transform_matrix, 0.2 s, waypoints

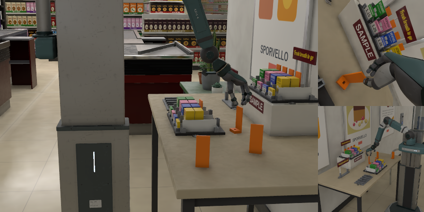R -28 -592 966, -31 -11 -94, 25 -97 4, 16, tips 15 31 124, 21 62 125, 4 63 125. Base. Camera -1610 -104 1348, 97 -9 -24, -9 -100 1
matrix: 0.919 0.248 -0.308 -0.028 0.224 -0.968 -0.113 -0.592 -0.326 0.035 -0.945 0.966; gripper: 0.016; thumb: 0.015 0.031 0.124; index: 0.021 0.062 0.125; middle: 0.004 0.063 0.125
base: 0.000 0.000 0.000

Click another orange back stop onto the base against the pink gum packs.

matrix: 0.915 0.256 -0.313 -0.029 0.229 -0.966 -0.119 -0.592 -0.333 0.037 -0.942 0.949; index: 0.021 0.063 0.125
